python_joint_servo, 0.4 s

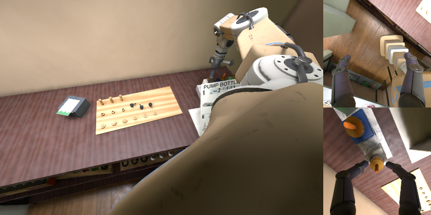R joints 90 71 -128 35 -65 30 -48, 249 -727 945, 0 0 -100, -32 95 0, 42, tips 0 -30 146, 0 29 147. L joints 155 29 -133 96 -84 52 -131, 355 311 1280, 0 0 -100, 0 -100 0, 126, tips 0 75 146, 0 -74 147. Torso joints 605. Base. Head -48 53. Camera 65 -57 1466, 40 -44 -80, -74 -67 0
right.servo_j([1.568, 1.241, -2.230, 0.615, -1.136, 0.532, -0.832])
right.gripper.move(0.042)
right.move_thumb(0.000, -0.030, 0.146)
right.move_index(0.000, 0.029, 0.147)
left.servo_j([2.698, 0.498, -2.321, 1.676, -1.463, 0.909, -2.293])
left.gripper.move(0.126)
left.move_thumb(0.000, 0.075, 0.146)
left.move_index(0.000, -0.074, 0.147)
torso.move(0.605)
base.move(0.000, 0.000, 0.000)
head.move(-0.839, 0.930)

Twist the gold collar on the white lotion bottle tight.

right.servo_j([1.584, 1.245, -2.257, 0.627, -1.126, 0.540, -1.655])
right.move_index(0.000, 0.030, 0.146)
left.servo_j([2.699, 0.497, -2.322, 1.675, -1.465, 0.911, -2.295])
